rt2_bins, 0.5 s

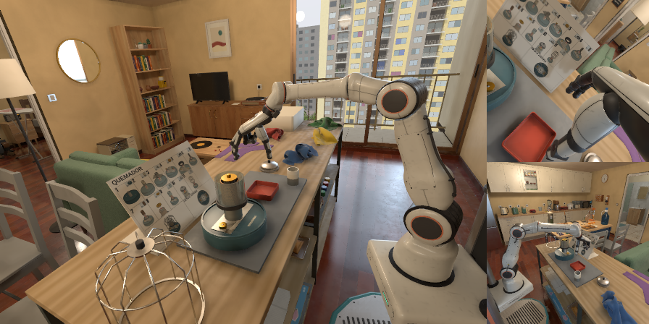R 627 -321 1020, 0 -2 -100, 100 -4 0, 126, tips 21 -7 177, 34 140 178, 9 140 178, -14 57 94, -30 55 84. Camera 455 656 1426, 20 -89 -40, -98 -18 -8

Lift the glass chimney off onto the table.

0 142 220 160 127 128 173 19 128 128 128 128 128 128 128 128 128 128 128 128 128 128 128
